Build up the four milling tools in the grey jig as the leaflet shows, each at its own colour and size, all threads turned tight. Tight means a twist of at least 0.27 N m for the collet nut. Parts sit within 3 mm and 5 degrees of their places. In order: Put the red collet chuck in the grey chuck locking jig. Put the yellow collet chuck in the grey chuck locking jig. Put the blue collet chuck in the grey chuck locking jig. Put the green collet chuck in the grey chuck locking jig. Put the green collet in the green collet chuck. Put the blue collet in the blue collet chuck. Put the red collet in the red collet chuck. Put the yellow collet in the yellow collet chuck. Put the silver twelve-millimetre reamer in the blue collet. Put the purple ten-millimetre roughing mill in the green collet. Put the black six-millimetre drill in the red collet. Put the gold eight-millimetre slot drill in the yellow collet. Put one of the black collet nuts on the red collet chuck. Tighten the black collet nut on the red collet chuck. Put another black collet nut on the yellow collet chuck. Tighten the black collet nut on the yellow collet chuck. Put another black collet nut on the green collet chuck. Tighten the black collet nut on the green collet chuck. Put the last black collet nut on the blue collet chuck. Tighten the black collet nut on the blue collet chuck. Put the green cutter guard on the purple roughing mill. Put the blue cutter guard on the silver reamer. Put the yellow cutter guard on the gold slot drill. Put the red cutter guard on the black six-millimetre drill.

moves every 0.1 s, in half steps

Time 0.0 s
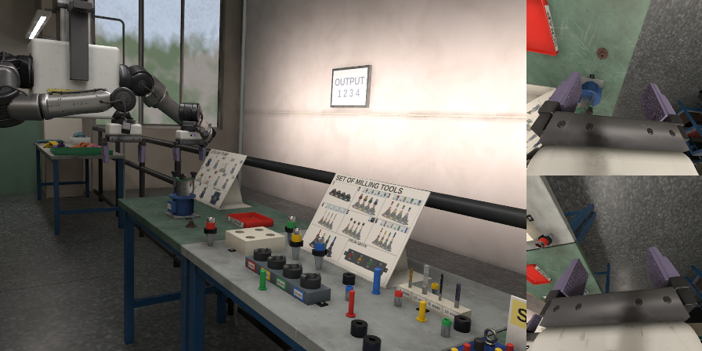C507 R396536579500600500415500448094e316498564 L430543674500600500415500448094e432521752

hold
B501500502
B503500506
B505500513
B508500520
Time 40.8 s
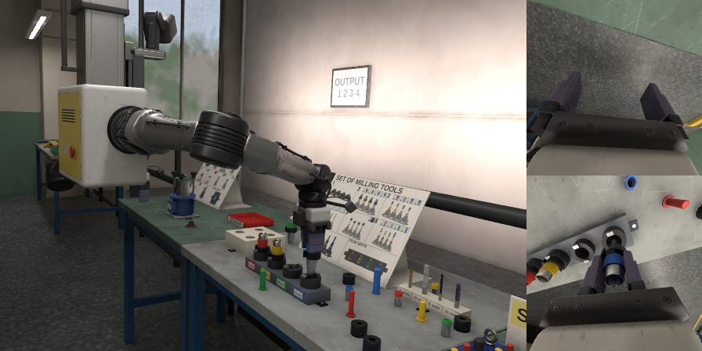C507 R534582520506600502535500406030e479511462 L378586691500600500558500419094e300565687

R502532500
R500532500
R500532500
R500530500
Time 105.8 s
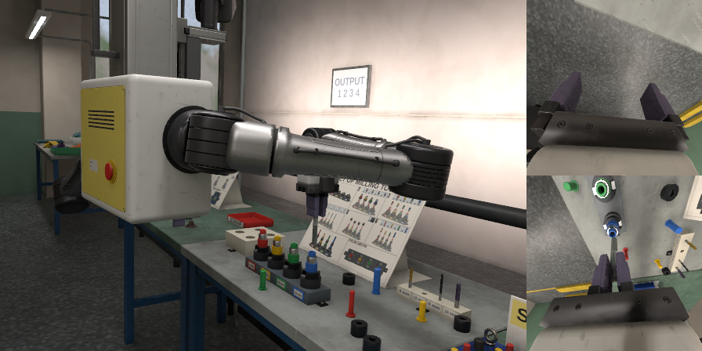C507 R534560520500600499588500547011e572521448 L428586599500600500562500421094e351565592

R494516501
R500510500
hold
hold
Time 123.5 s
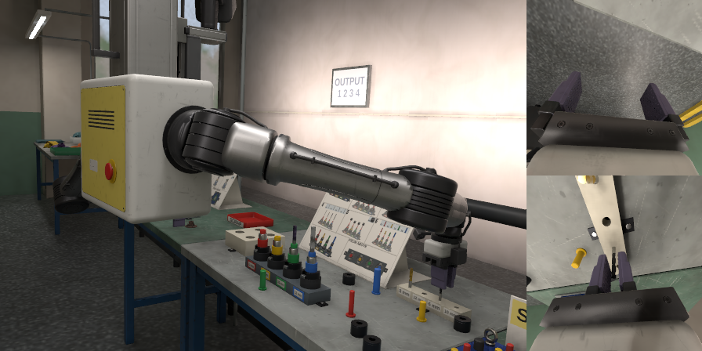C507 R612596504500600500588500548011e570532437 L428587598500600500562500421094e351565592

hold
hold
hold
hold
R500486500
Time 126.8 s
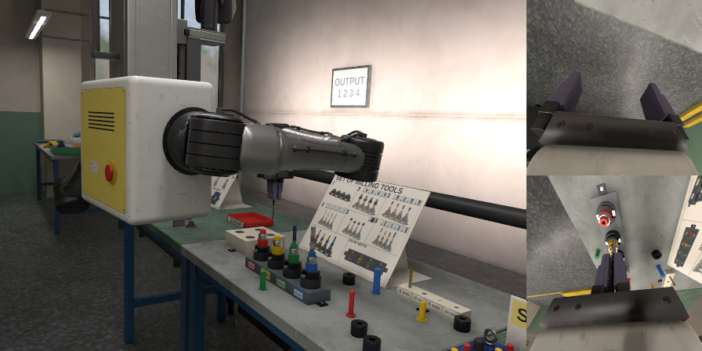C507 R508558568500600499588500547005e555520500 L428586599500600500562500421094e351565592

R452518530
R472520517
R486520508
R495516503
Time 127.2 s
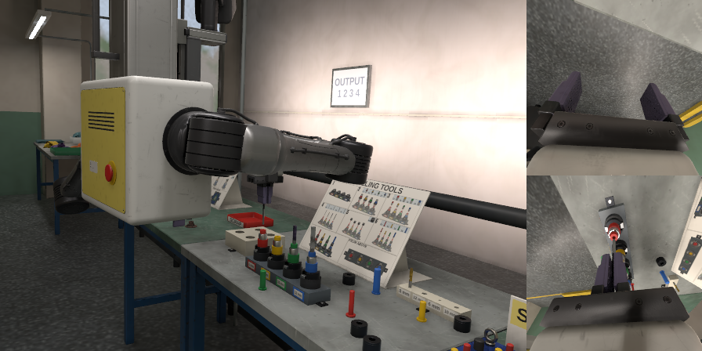C507 R503562572500600500588500547005e550522506 L429586598500600500562500421094e351566592

R500510500
R502504500
hold
R500500500
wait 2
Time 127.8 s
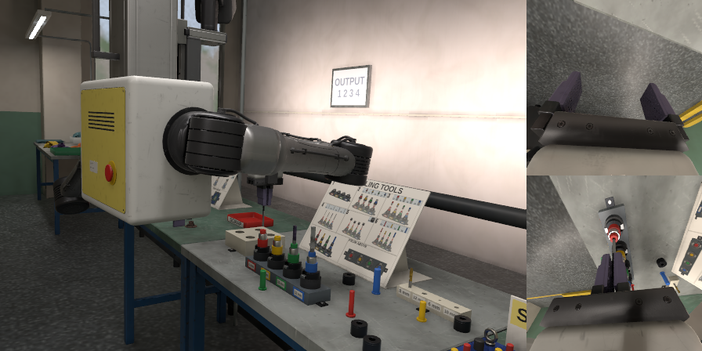C507 R503563572500600500588500547005e550523506 L428586598500600500562500421094e351566592

R500506498e503496496
R501514496
R503518496
R500518498
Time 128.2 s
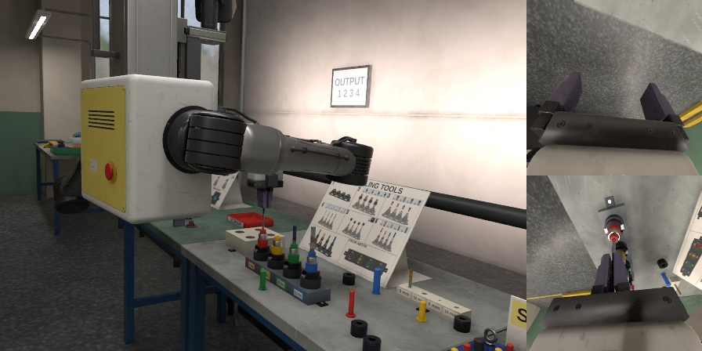C507 R503566571500600500588500547005e551524505 L429587598500600500562500421094e351565592

R500512500
R500508500
R500504500
hold
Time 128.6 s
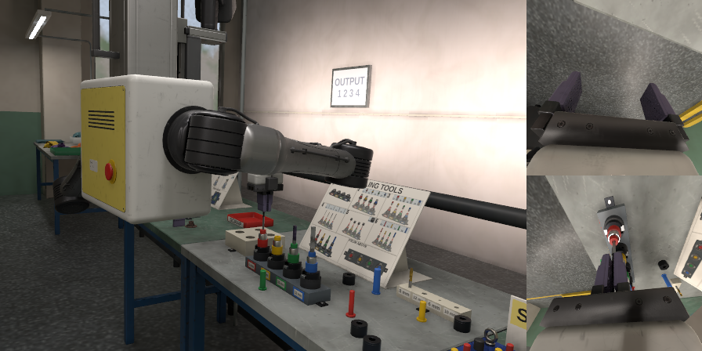C507 R503568571500600500588500547005e551525505 L428587598500600500562500421094e351565592

hold
R500508500
R500516500
R500524500
R500528500
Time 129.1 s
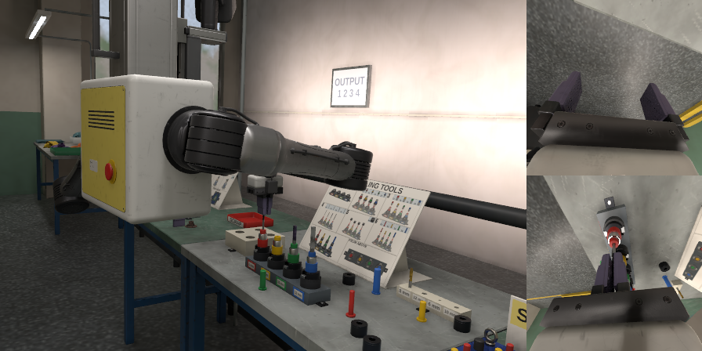C507 R503571571500600500588500547005e550527505 L428586598500600500562500421094e351565592

R500526500
R500522500
R500516500
R500508500
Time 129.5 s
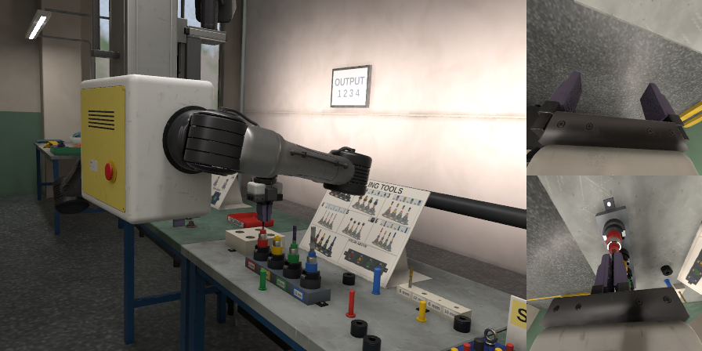C507 R503575571500600500588500547005e550529505 L429586598500600500562500421094e351565592

R500506500
hold
R500506500500500498500
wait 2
R500496500
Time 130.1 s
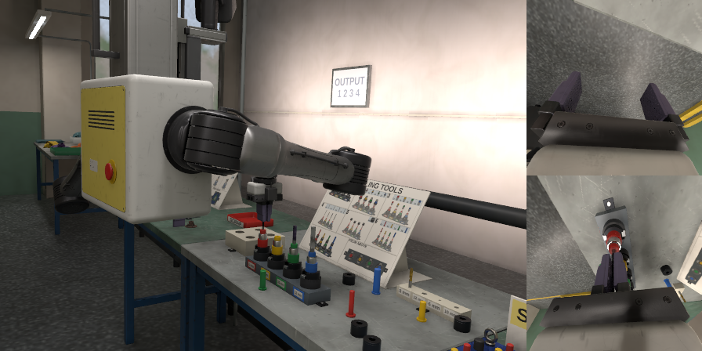C507 R503575571501600499588500548005e550529505 L429587598500600500562500421094e351565592

R500482500
R500462502
R499452504
R500456502
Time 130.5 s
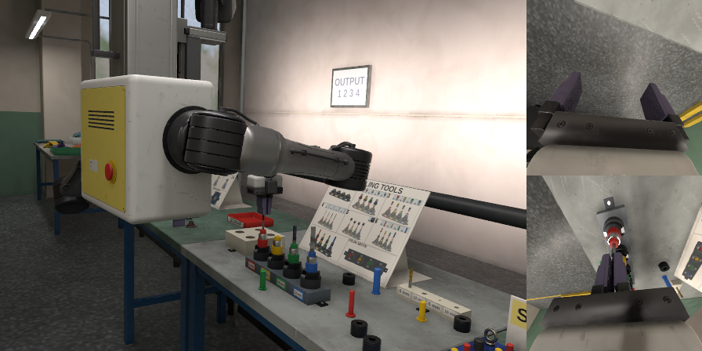C507 R503569572501600500588499547005e550526506 L429586598500600500562500421094e351565592

R500466502500500502500
R500480502
R500488502
R500494500
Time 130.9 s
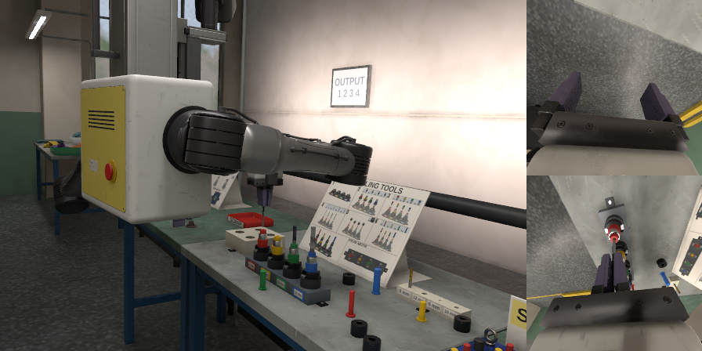C507 R503564572500600499588500547005e550523506 L429586598500600500562500421094e351565592

hold
hold
R502504498502500500500
R503510496
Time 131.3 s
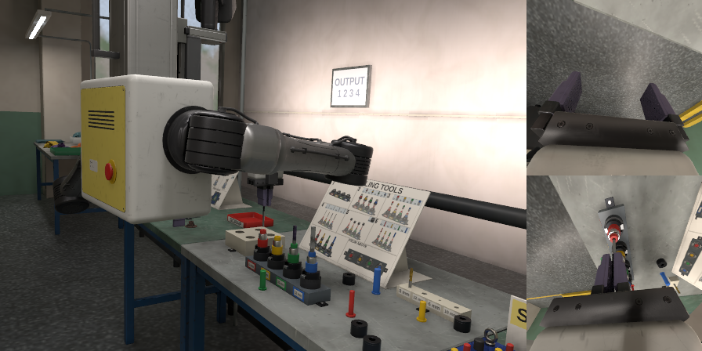C507 R503564572500600500588500547005e550523506 L428586599500600500562500421094e351565592

R501514496
R500516498
R500512500
R500508500
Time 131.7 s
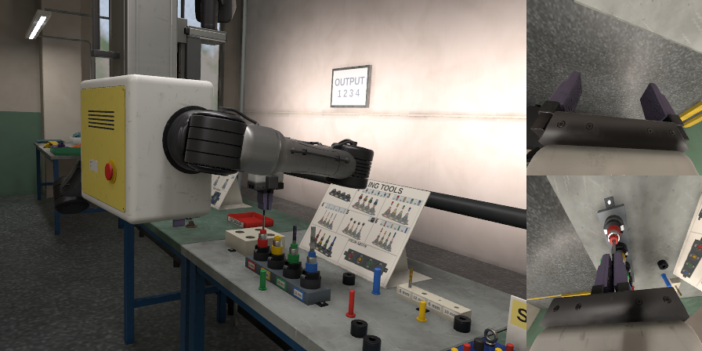C507 R503567571500600500588500547005e551525505 L428586598500600500562500421094e351565592

hold
hold
hold
R500508500
R500516500
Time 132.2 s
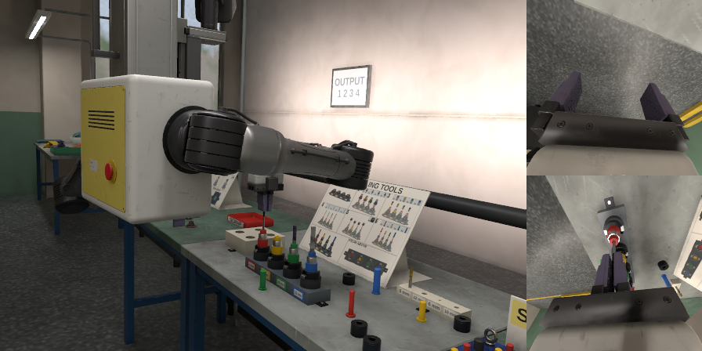C507 R503568571500600500588500547005e551526505 L429586598500600500562500421094e351565592

R500524500
R500528500
R500528500
R500522500e500506498
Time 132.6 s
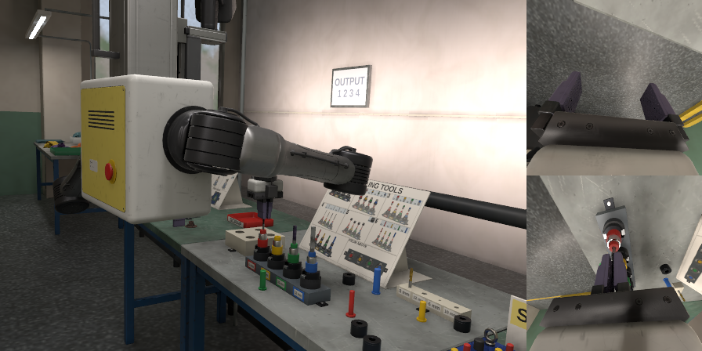C507 R503574571500600500588500548005e550529504 L428587598500600500562500421094e351565592

R500514500
R502508500
R500504500
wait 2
R500502500500500500519
hold
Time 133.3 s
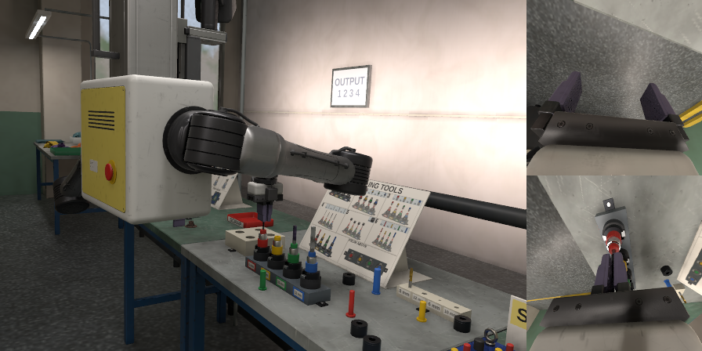C507 R503575571500600500588500547005e550529504 L429586598500600500562500421094e351565592

hold
hold
R500500500
hold
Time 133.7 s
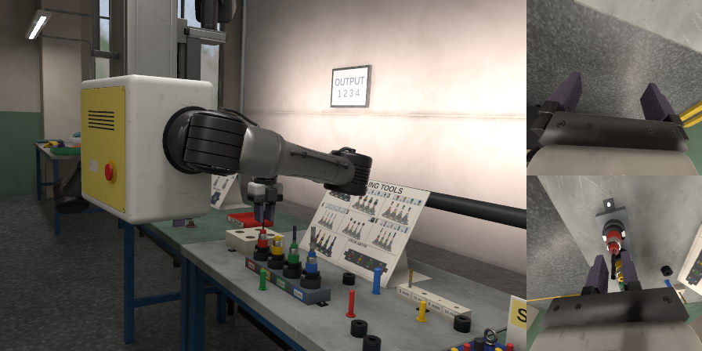C507 R503576571500600500588500547024e550529504 L428587598500600500562500421094e351565592

hold
hold
R500486500
R500472500
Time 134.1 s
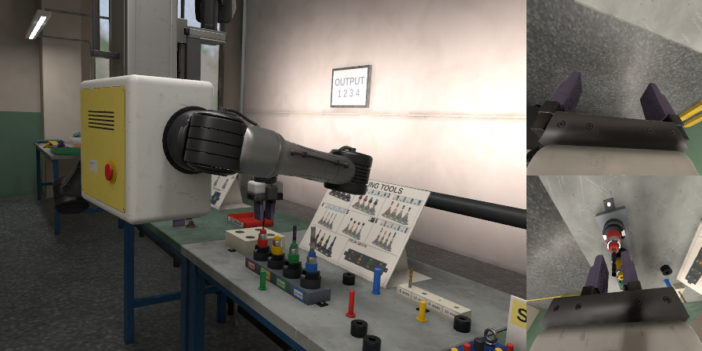C507 R503573571500600500588500547024e550529504 L428586598500600500562500421094e351565592

R500454500
R502446498
R511450494
R527462487500500500506
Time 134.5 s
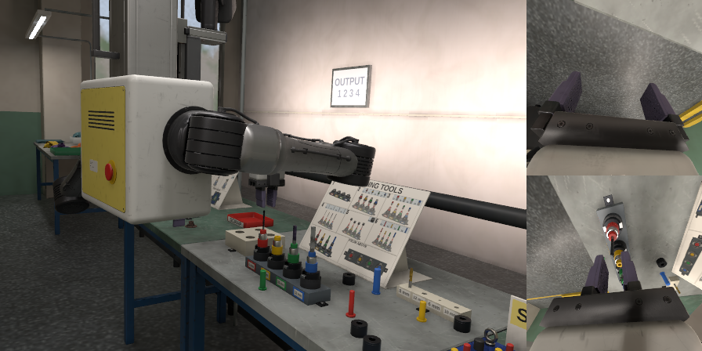C507 R505563570500600500588500547024e552523504 L428586599500600500562500421094e351565592

R554472473
R581482460
R603492450
R612496446e549488413
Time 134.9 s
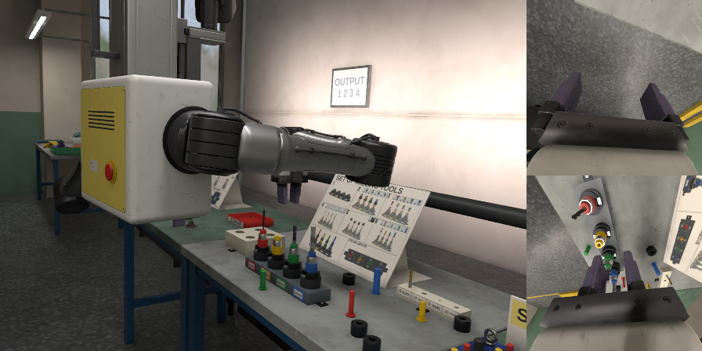C507 R523560562500600501588500547030e560521492 L429586598500600500562500421094e351565592

R614500444
R616500444
R616500444
R614500444
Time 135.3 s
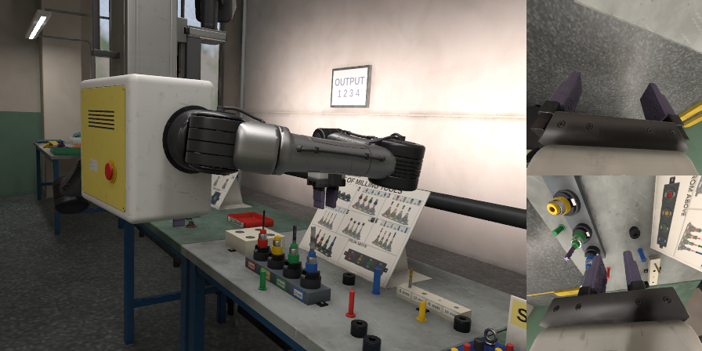C507 R548560550500600501588500547030e568520473 L428587598500600500562500421094e351565592

R614500444
R614500444
R612500446e510492435
R607502449e508488449
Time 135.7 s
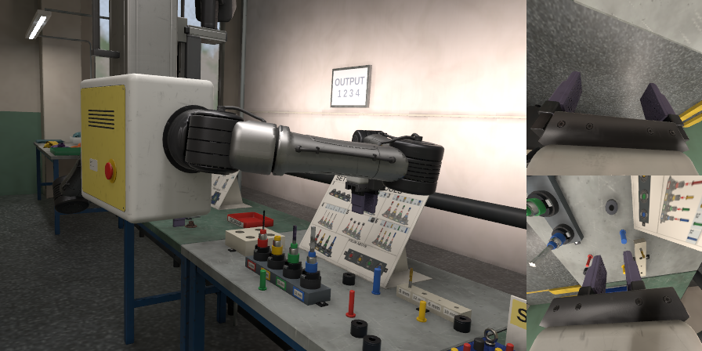C507 R572560538500600501588500547030e572519457 L428586598500600500562500421094e351565592

R596502455
R585506459
R572514465
R562528471
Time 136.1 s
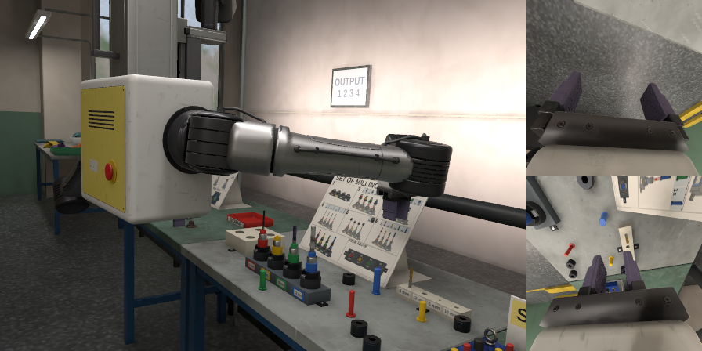C507 R590562529500600501588500547030e572519450 L429586598500600500562500421094e351565592

R551542475
R545554478
R534564482
R525572488
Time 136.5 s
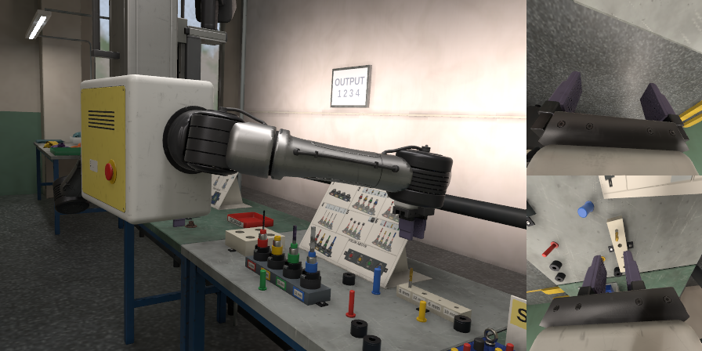C507 R599574525500600500588500547030e572524448 L429587598500600500562500421094e351565592

R513570494
R507560497e497520506
R502544498
R502528500
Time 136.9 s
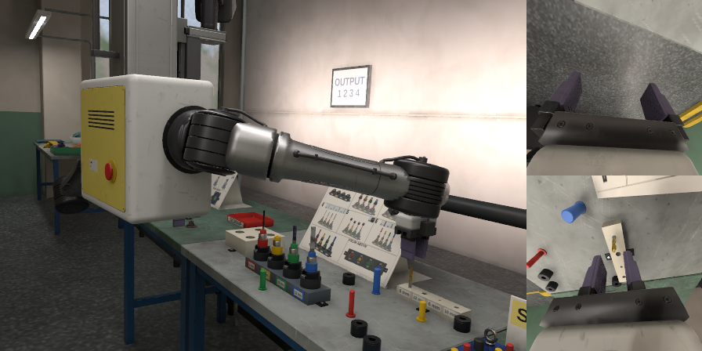C507 R600586524500600500588500547030e571528448 L428586598500600500562500421094e351565592

R502518500
R500510500
R500504500
hold
hold
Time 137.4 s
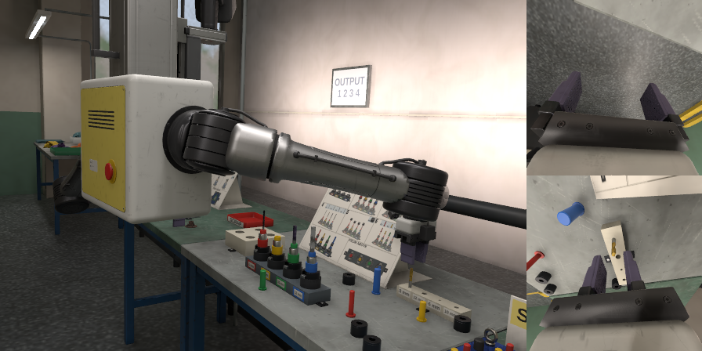C507 R600588524500600501588500547030e571530449 L429587598500600500562500421094e351565592

R500500500
R500502500
R500508500498500500500
R500518502
R498532502
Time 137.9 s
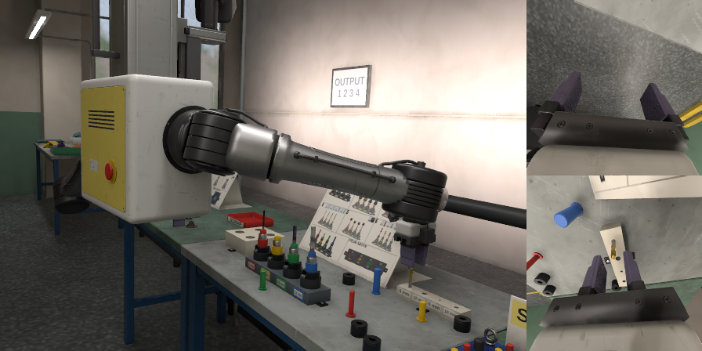C507 R600591524500600500588500547030e570531449 L429587598500600500562500421094e351565592

R498544502
R500544500
R500536500
R500524500
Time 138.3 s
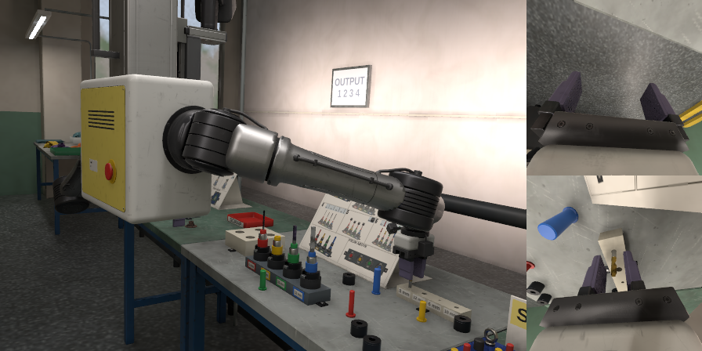C507 R600599524500600500588500547030e569535451 L428586598500600500562500421094e351565592

R500514500
hold
hold
R500500500500500500470
hold
